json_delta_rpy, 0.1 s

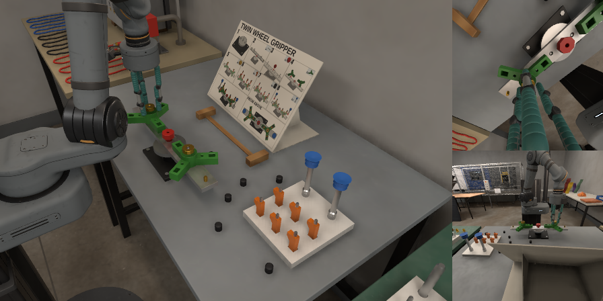R 410 190 976, 0 1 -100, -2 -100 -1, 41. Base. Camera 106 -686 1523, 43 65 -63, 83 -56 0

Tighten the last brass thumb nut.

{"arm": {"position": {"x": 0.2, "y": -0.4, "z": 0.0}, "rotation": {"roll": 0.0, "pitch": 0.1, "yaw": 12.0}}}
